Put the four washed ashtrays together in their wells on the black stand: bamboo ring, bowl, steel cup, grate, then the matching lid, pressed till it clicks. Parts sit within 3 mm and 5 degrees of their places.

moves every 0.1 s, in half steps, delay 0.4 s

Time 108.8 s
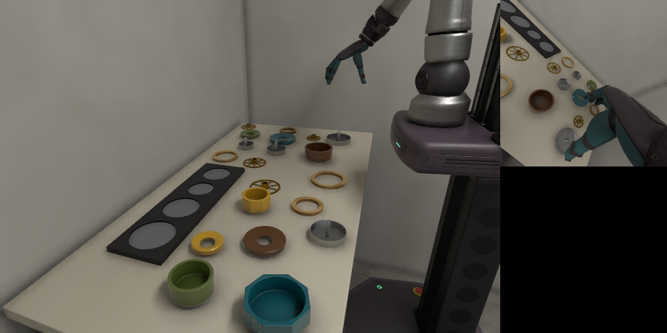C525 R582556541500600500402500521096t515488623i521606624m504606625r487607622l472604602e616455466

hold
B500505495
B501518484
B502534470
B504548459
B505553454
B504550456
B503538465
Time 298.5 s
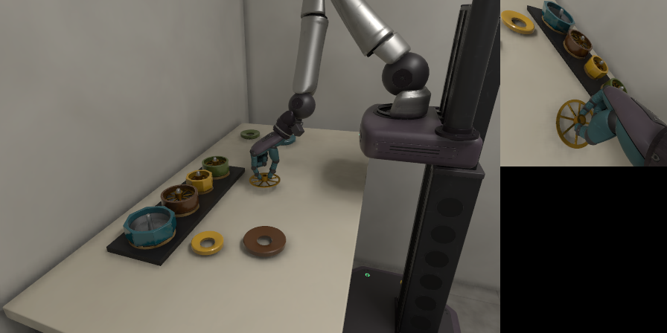C525 R505611472500600500400500496006t515531624i516562625m507544565r490540558l479540552e550478505

R443440452500498500500
R418442428500494500500r500501499
R396452413500492500500e488482394
R385462403500492500500e476496386
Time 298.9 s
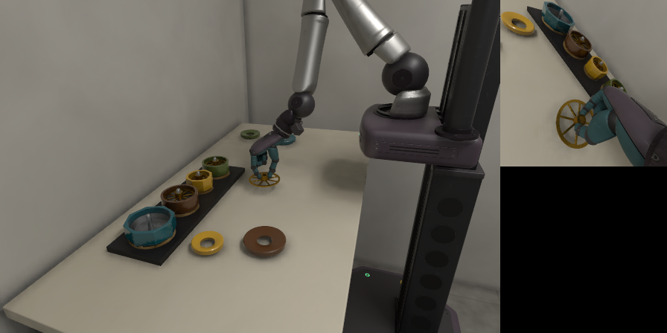C525 R504609471500600500400500496007t515531624i516562625m507545563r490542557l478542551e552476502

R382470399498492500500e471508375
R386476398499490502500e472516363
R402480413499492502500e480518369
R423484429500492502500
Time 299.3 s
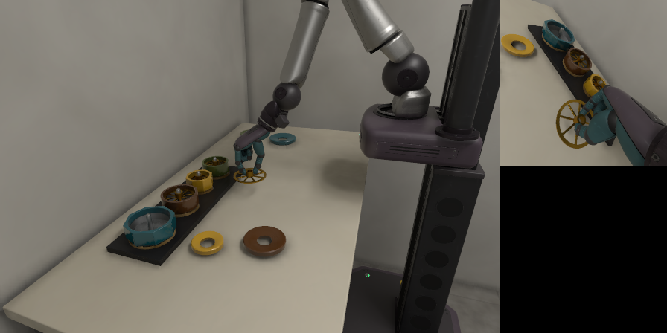C525 R490601459501600501400501493007t515531624i516562625m507545563r490542556l478542551e551472487

R437488444
R442488448499494502500
R431482439499494504500
R412478427499492504500
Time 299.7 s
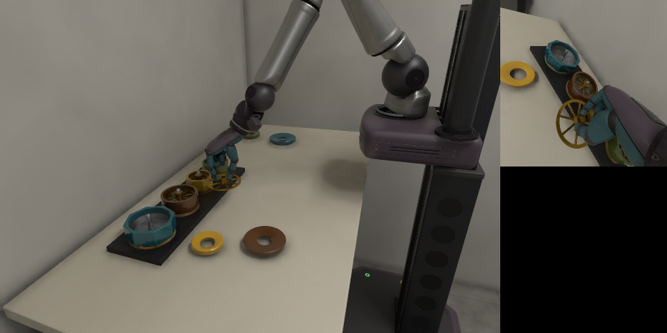C525 R473599445501600500401501489007t515531624i516562625m507545563r490542556l478542551e548474466

R396480413500492502500
R388480404500490502500
R387486400502492500500
R390492404500492502500
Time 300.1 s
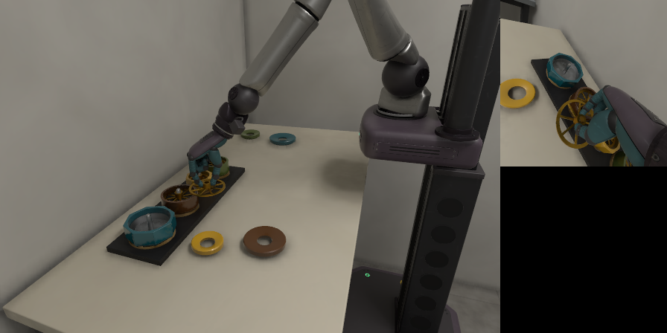C525 R460597434500600499401500485007t515531624i516562625m507545563r490542556l478542551e549480442

R405504416t503513496r500501500
R428518433500496502500
R454520458
R476514477
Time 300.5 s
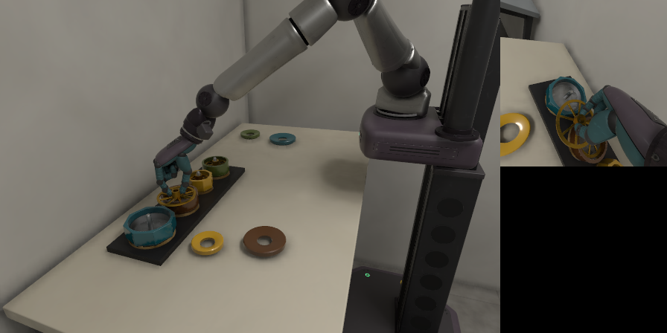C525 R442595419501600500402501480007t515531624i516562625m507545563r490542556l478542551e546497425

hold
hold
hold
R502498501
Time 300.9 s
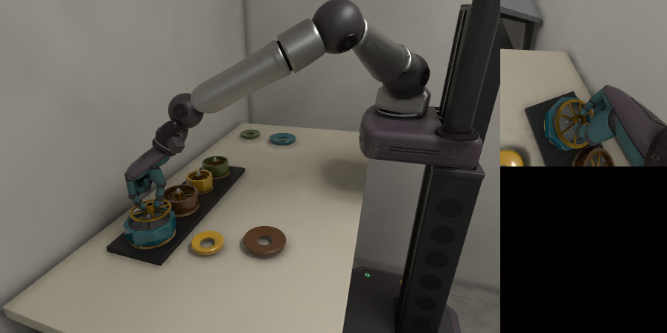C525 R434598412500600500402500479007t516531624i516562625m507545563r490543556l478542551e541508422

hold
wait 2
R503494503
hold
hold
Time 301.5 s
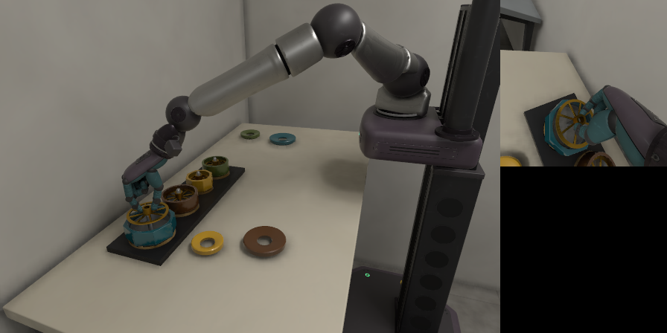C525 R434598412500600500402500479007t516531624i516562625m507545563r490543556l478542551e541509422

hold
R503498503
R503500503
R501504504
R501510504
R501518504e497516497
R502526501e493522496
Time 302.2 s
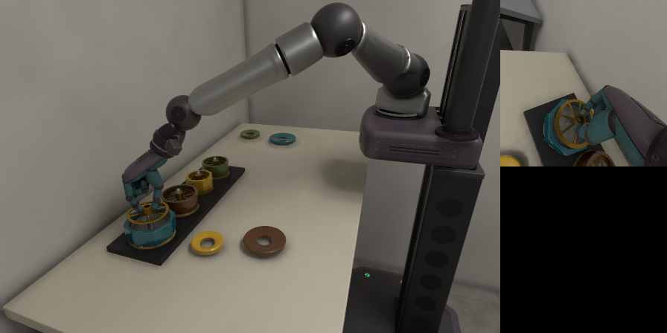C525 R434598412500600500402500479007t516531624i516562625m507545563r490543556l478542551e541508422

R502532501e491524496
R504534501e491524496
R503530503
R502520501
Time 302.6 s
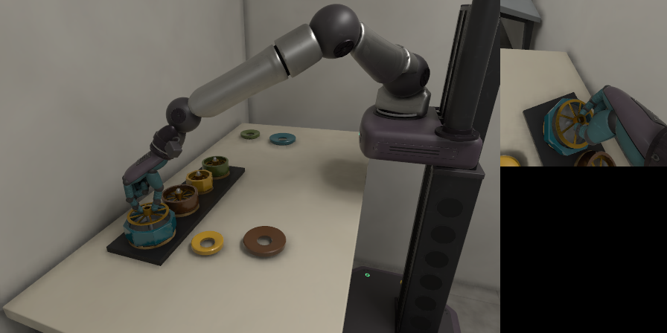C525 R434600413500600500402500479007t516531624i516562625m507545563r490543556l478542551e540510422

Rt501513496
hold
hold
hold
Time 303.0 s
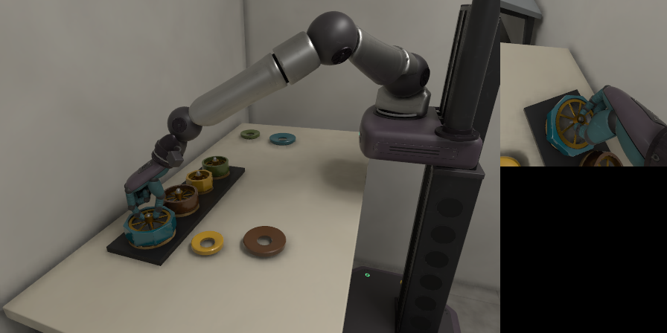C525 R434605413500600500402500479007t517531624i516562625m507545563r490543556l478542551e539513422

hold
Rt500507498i501494498
Rt501500500i500499500
R502498501t500498500i500502500
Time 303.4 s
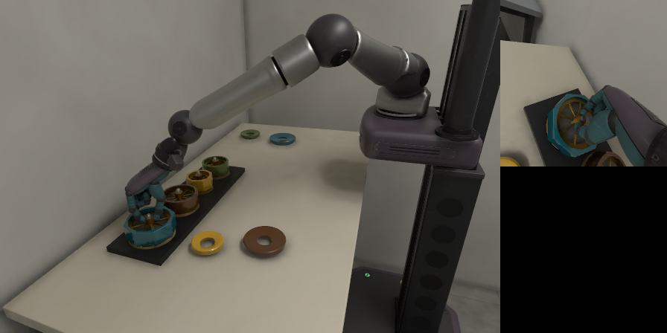C525 R434606413500600500402500479007t516531624i516562625m507545563r490543556l478542551e539513422

Rt500496500i500504500
hold
hold
Ri500502500
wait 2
R504496501
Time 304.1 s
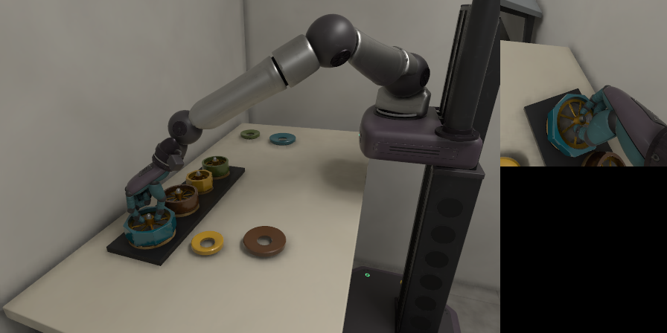C525 R434606413500600500402500479014t516527624i516567625m507545563r490543556l478542551e539513422

R502484501
R502466501m500500501
R503450503t500499500i500501500m500499505r500500503l500499501
R503444503t499498500m500500506r500497506l501498505
R503452503t499498501i499502501m499500506r500498504l500498504
R502470501m499500506r500498506l501498504
Rm500500502r500499505l501498503
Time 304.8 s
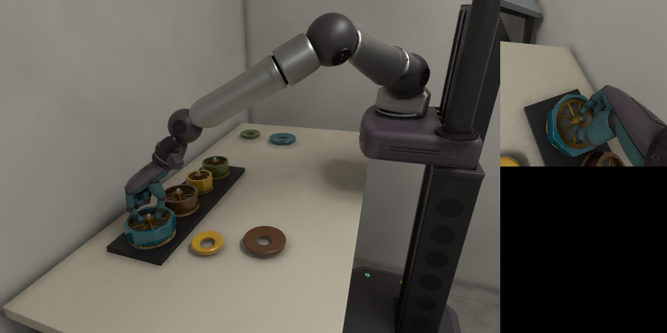C525 R434604413500600500402500479014t516527624i516567625m507545564r490543556l478542551e540511422

Rm500500502
Rm500500502l500500502
hold
hold
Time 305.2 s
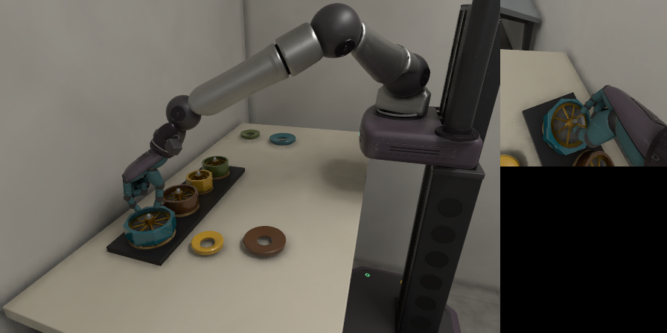C525 R434597413500600500402500479017t515525625i515570626m506544571r490540563l479539556e541508422

Rt500498500i500503500m500500502
Rt500484501i500518499m499504513r500500506l501500502
Rt500463497i501536494m498526535r498509529l501499514
Rt500449487i504551484m497564538r495543548l497520541
Rt500455482i505542483m499578521r497577537l492563540
Rt499473485i503524487m500558502r495580510l489585511
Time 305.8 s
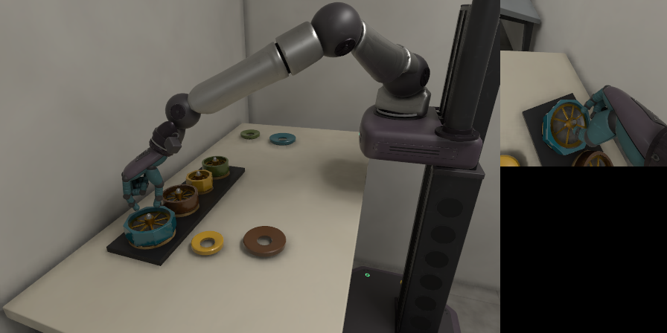C525 R434597413500600500402500479023t515521625i515574626m506544577r490540567l479538559e541508422

Rt500489491i503510494m501527494r502551492l490566487
Rt500496495i502503497m500511495r502517493l498530479
Rr503507495l501508491
R516494500500498500500t500507507i501487510m500490509r501489509l504489510
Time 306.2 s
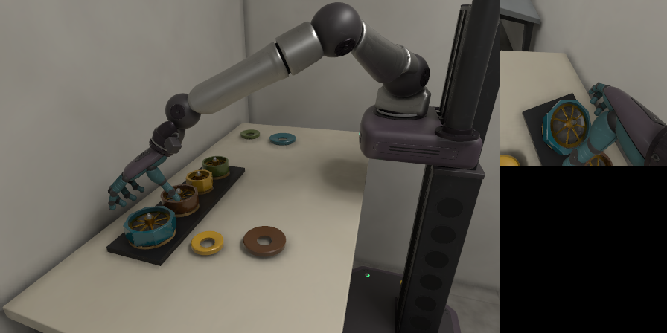C525 R434597413500600500402500479096t515467610i519626610m504619613r486609615l472594605e541508422

R538486497500496500500t500512510i500489510m500489510r500490509
R572486490498492500500i500489509m500488509r500489509l502489510
R607496484499486502500t500510506i500492506m500494504r500494504e551420506
R633514481499480502500i500494504m500494503r500494503
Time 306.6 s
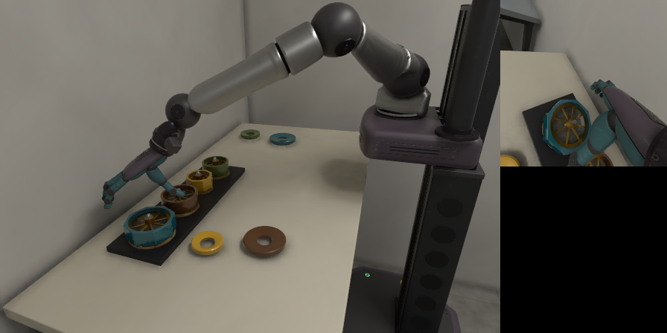C525 R434597413500600500402500479096t515465608i521627609m504628611r488627608l470620589e541508422

R649530479499476502500i500494503m500495503
R639532480500476500500t500503502
R615528484500480500500i500497501m500499500e499434579
R590522488502484500500t500500499i500496502m500498501e485456580
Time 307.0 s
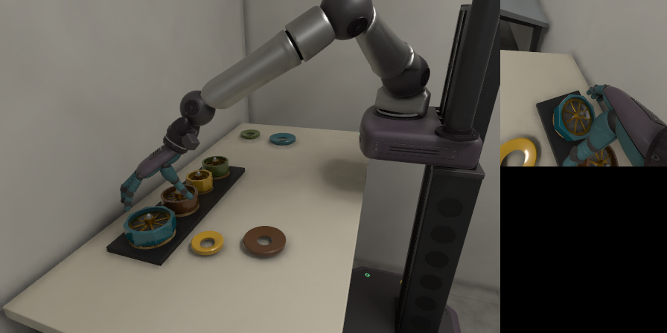C525 R447596411499600499404499473096t515478618i521614620m504615620r488614617l472609599e548497423

R576522491502486500500t500500499i500500501m500500501
R566518492500486500500t500505501i500501499m500501500e454482621
R576518489500484500500t500502501i500502499m500501500e451492626
R601522483498480500500t500501501e453504619
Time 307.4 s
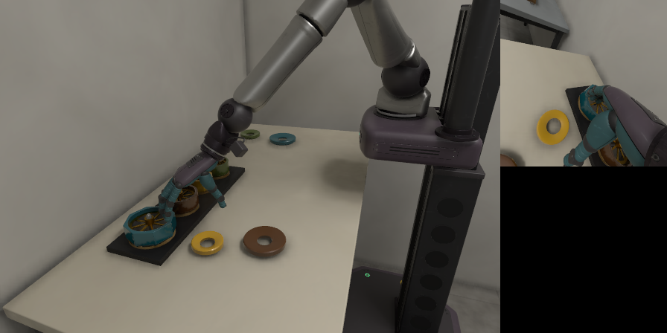C525 R466601408498600499407498463096t515481620i521610622m504612622r488612618l472609599e549484436

R626530477499478502500m500499500e456514606
R638532474497478503500e462520586
R631530474497480503500
R612524478496484501500
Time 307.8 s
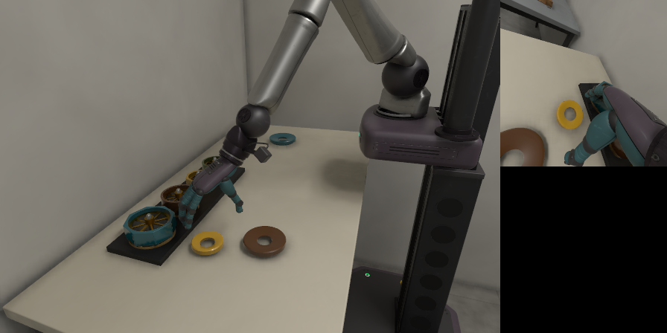C525 R480606406499600500411499454096t515483620i521611621m504612622r488612618l472609599e541482455

R583518486498488500500
R549512492498494500500
hold
R510502500
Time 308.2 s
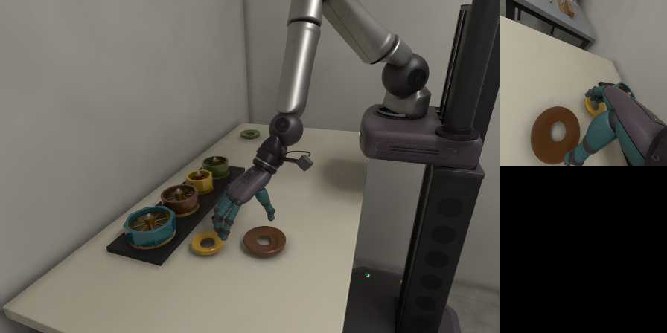C525 R497610403497600499416497446096t515483620i521611621m504611622r488612618l472609599e536485466

hold
hold
R502514501
R502528501
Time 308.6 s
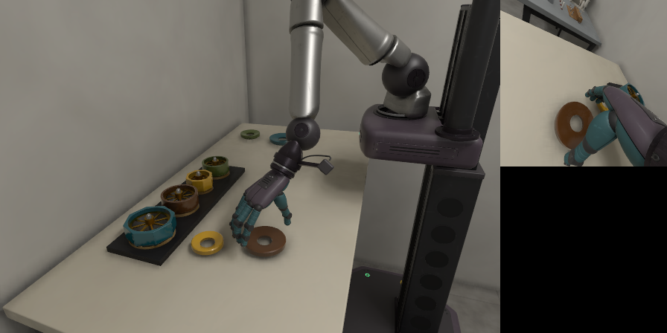C525 R503612401497600498417496444096t515483620i521611621m504611622r488612618l472609599e535487467

R502538501
R502534500
R502524501
hold
R502504501
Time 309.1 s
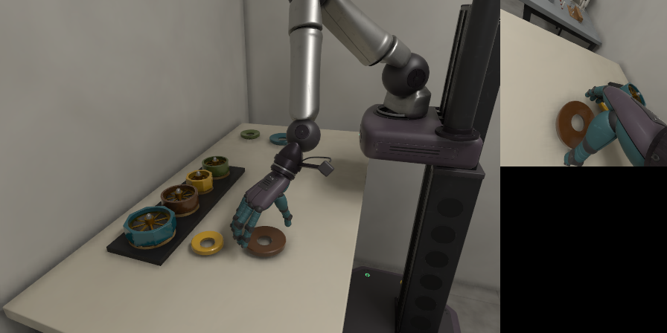C525 R503614402497600498417496444096t515483620i521611621m504611622r488612618l472609599e533490467

Rt500503502i500495503m500496503r500496502l500492505
Rt500504503
Ri500494503m500495502r500497502l500494504
Rt500505502i500494502m500494501r500497502
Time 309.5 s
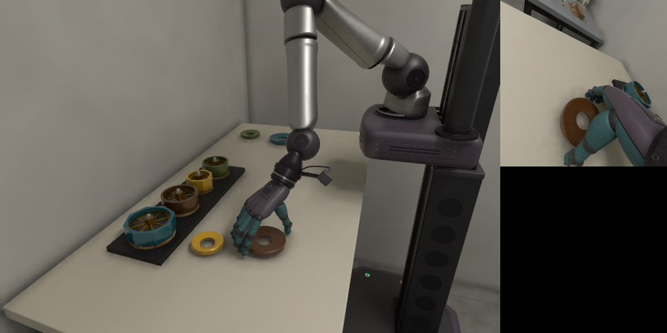C525 R503618401497600498417496444096t515483620i521611621m504611622r488612618l472609599e530493467

Rt500505501i500495501m500494500r500497501
Rt500504501i500501500m500495500r500496501l500497502
Rt500498499m500495500r500495500
Rt500505501i500497501m500499500r500492500l500495502
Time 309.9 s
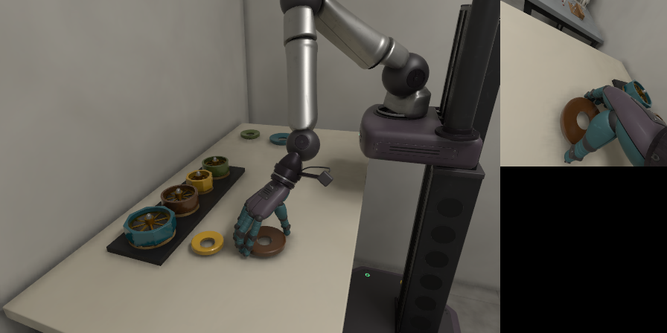C525 R503618401497600498417496444096t515487623i521605624m504605625r488608621l472602604e530493467

Rt500517504i500489503m500497501r500492500
Rt501531504i499483504m500495501
Rt501537502i499481503m500490501
Rt501535502r500495501
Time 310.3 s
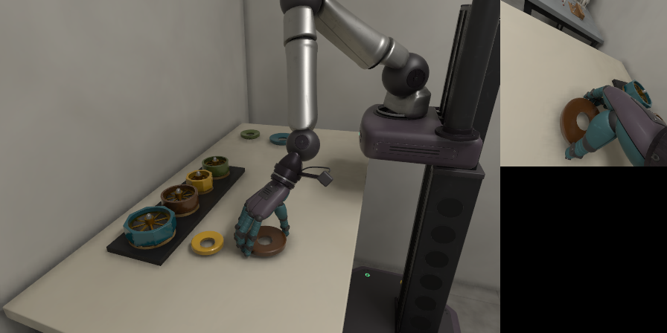C525 R503618401497600498417496444096t515488623i521606624m504601625r488603622l472599605e530493467

Rt500533501i499480503m500488500
hold
R502498501
R502490501
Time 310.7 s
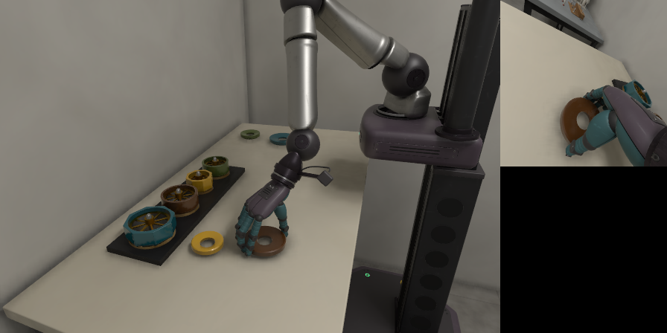C525 R503618401497600498417497444093t516494625i521603625m504603625r487599621l472596606e531493467

R502478501
R502464501
R502456500
R502464500t498533502m501489501
R502476500
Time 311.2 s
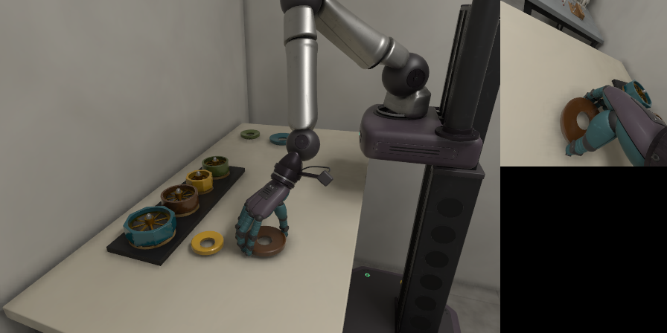C525 R503618402497600498417496444093t516494624i521602625m503602625r487598622l472596606e531492467

hold
hold
hold
R483482515500502500500
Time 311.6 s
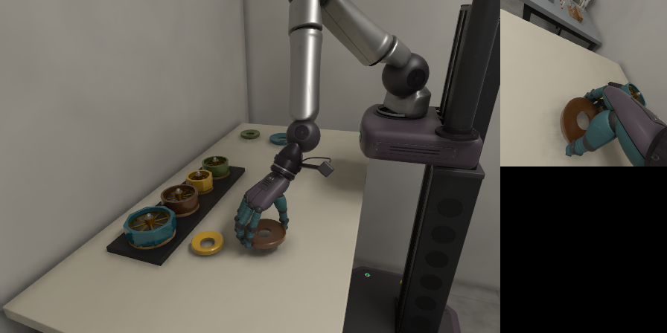C525 R503612401497600498417496444093t515493624i521601625m504602625r487598622l472596606e535487466

R460468530500504500500
R429456553500508500500
R408454568500510500500
R392456578500514500500
R385458584500516500500
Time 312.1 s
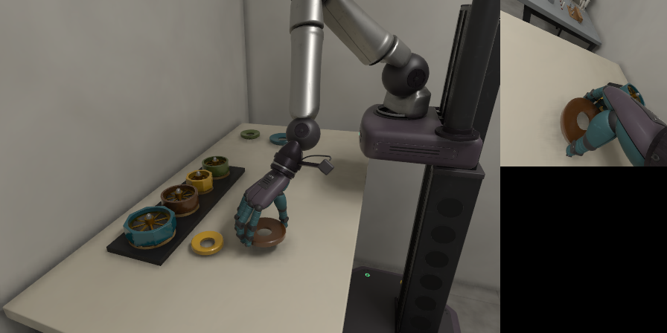C525 R502611402497600498417497444093t514493624i521601625m504602626r487598622l472596606e536485467

R383460585500516502500
R383462587500518502500
R381462587500518502500
R381462585502518501500
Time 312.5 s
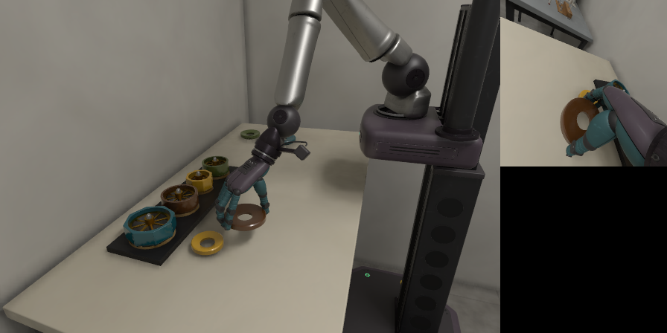C525 R488605412498600498414497449093t514493624i521601625m504602626r487598622l472596606e540480470

R384462582502516501500
R390466579502514501500e489520449
R406482569500512502500e478530468
R425502556e469536485
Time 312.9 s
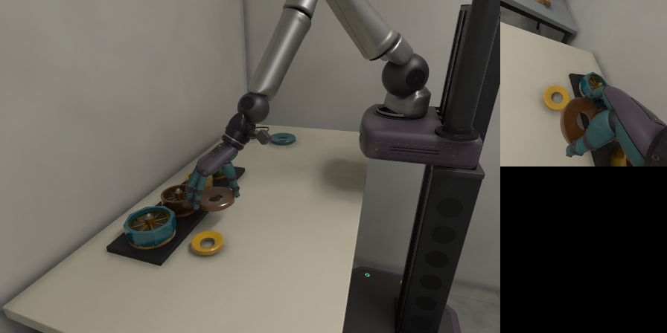C525 R469599425497600498410497457093t514493624i521601625m504602626r487598622l472596606e542479467

R451528537
R473540523
R488536511500502500500t500533501r502495500
hold
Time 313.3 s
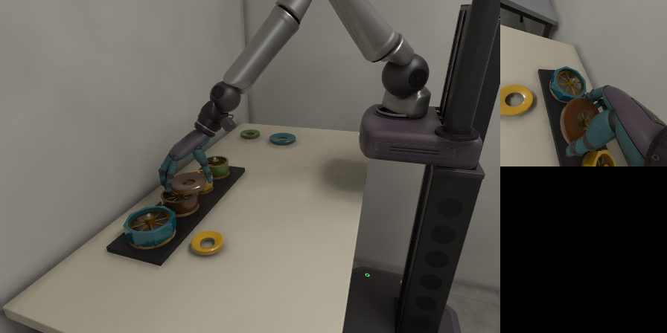C525 R452595437497600499407497464093t514493624i521601625m504602626r487598622l472596606e539483461

hold
hold
hold
R502502501
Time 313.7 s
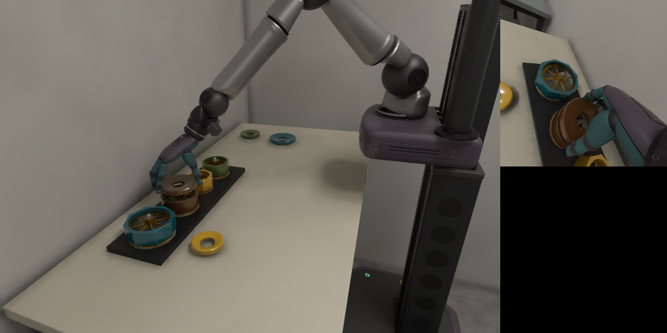C525 R447601441497600499406497465093t514494624i521601625m504602626r488598622l472596606e535487463

R502506501
R502510501
R502512501
R502512501
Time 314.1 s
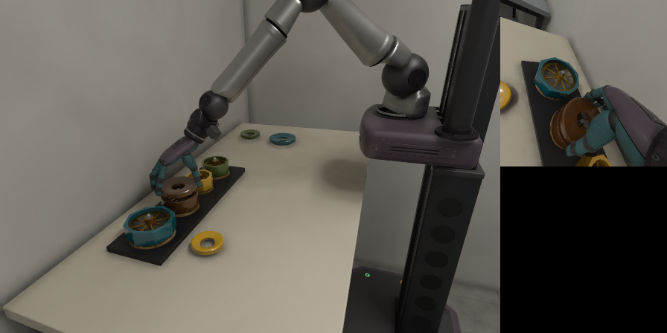C525 R447602441497600499406497466093t514494624i522601625m504602626r488598621l472596606e535488463

R502510501
hold
hold
hold
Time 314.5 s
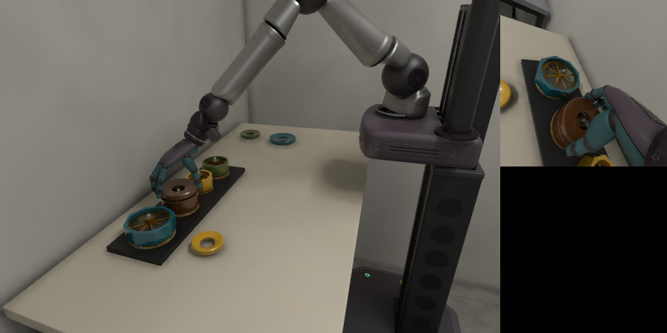C525 R447604441497600499406497466093t514494624i522601625m504602626r488598621l472596606e533489464

R502500501t500524502i498486502m500492500l500499501
Rt500508501i499495501m500497500r500498500l500500501
R502498501t500499500i500501500m500501500r500501500l500501500
Rt500498500m500504500r500504500l500503498
Rt500496500i500505499m500506500r500506500l500506497
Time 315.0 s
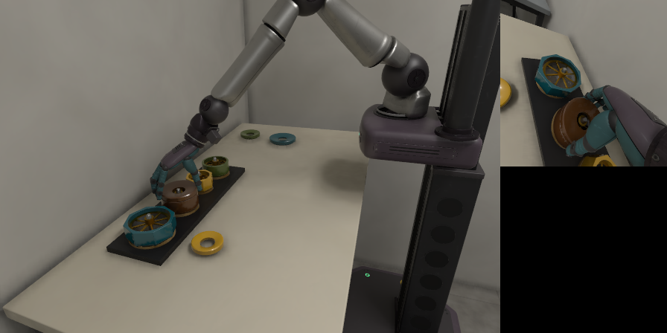C525 R447605441497600499406497466093t514493624i521601625m504602626r488598621l472596606e533490465

Rt500494498i500506498m500507498r500510499l501508496
Rt500494498i500506497m500503499l500509495
Rt500498499i500502499l500505497
Rl499504498
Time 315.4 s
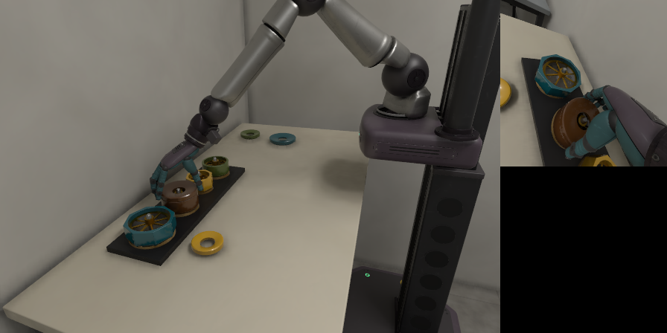C525 R447605441497600499406497466096t515489623i522604625m504605625r488601621l472597606e533490465

hold
hold
hold
R502494501i500504498
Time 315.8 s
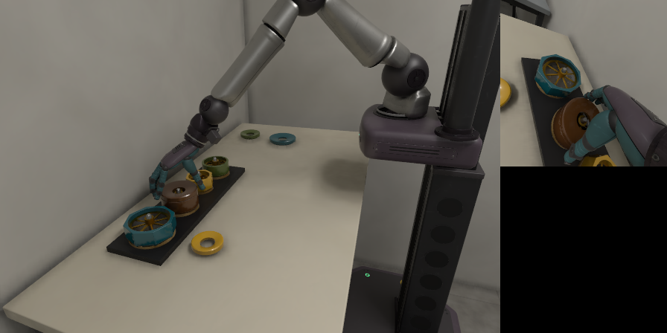C525 R447605441497600499406497466096t515485622i521606624m504609624r488609620l472606601e533490465

R502486501
R500476502500500498500i500505497
R499470502501500496500i500503498
R499470502i500503499
R499476502
hold
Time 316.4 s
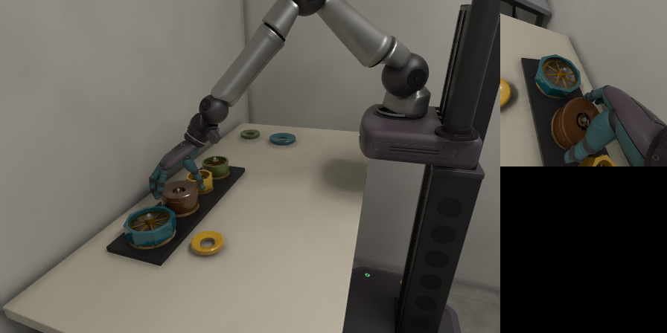C525 R447604441497600499406497466096t515485622i521605624m504608624r488609620l472606601e534489464

hold
Rt500506502i500493502m500494501r500494501l500495503
Rt500512503i500486502m500488501r500488501l500490505
Ri500488502m500488501
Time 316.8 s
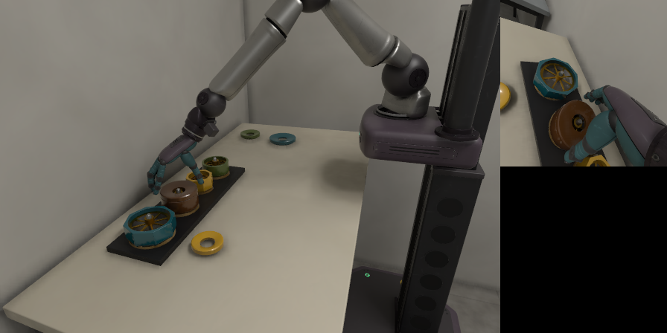C525 R446600441499600500406499466096t515485622i521608623m504608624r488609620l472606601e536487460

Ri500495500m500489500r500489500
Rt500505500i500496500m500495500r500495500l500498501
Rt500504500m500496500r500495500
Rt500504500
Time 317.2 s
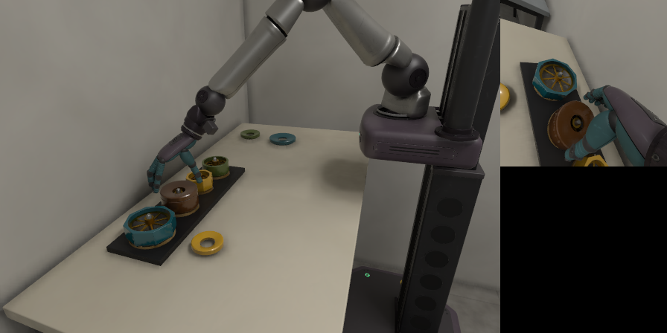C525 R446599441499600500406499466087t515495624i521596626m504598625r488599621l473595607e536487459

hold
Rt500511501i500495501m500496500
Rt500503500i500499500m500499500
Rt501510500i500495500m500497500
R502504501t500496499i500502499m500502500
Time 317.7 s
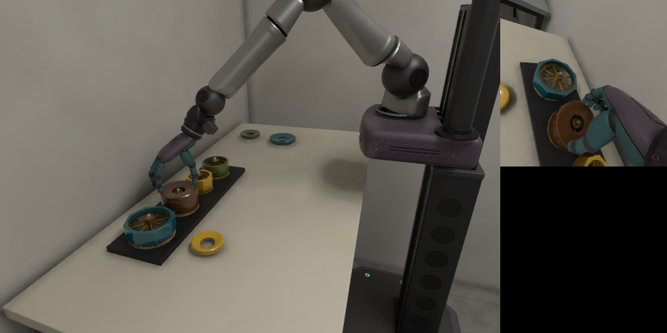C525 R446599441499600500406499466076t515501625i521592626m504592625r488592621l473593608e536487459

R502510501
R502516501
R502520501t500497500
R504526501t500498500
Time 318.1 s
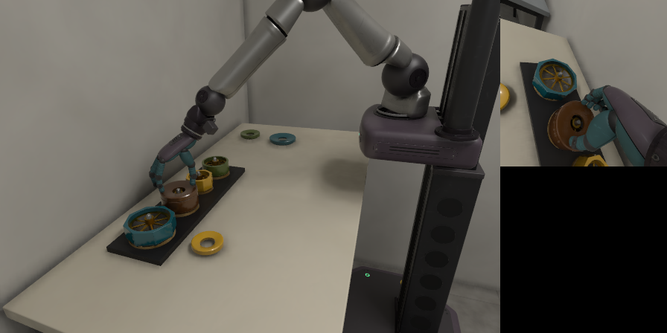C525 R446600441499600500406499466065t515509625i521588626m504589625r488592621l473593608e536487459

R504530501t500498500
R507530502t500498500
Rm499502500
R509520502m499503501
